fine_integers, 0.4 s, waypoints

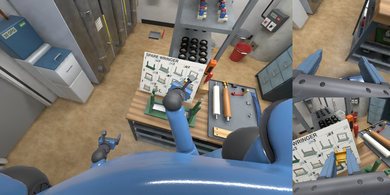R 452 -281 1160, 66 -59 -46, -69 -73 -4, 27. L 334 193 823, 66 -13 -74, -27 -96 -8, 94. Base. Camera 97 -11 1682, 50 -8 -86, -16 -99 0
45214,-28114,115974,22420,-9251,13798,2698,33423,19315,82267,28731,-4375,11188,9400,0,0,0

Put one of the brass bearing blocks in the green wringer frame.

48088,-12555,113691,26384,-6014,12015,7,33411,19308,82271,28725,-4375,11187,9400,-4,-1,-1
